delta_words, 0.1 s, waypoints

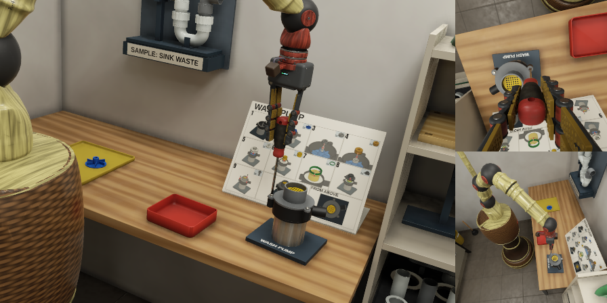R 169 371 1126, 0 100 0, -81 0 59, 30. Base. Camera 666, 4 36 93, 99 -11 0

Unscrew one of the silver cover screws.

R left 2 down 2 near 2 ccw 43 close 9 B500499500
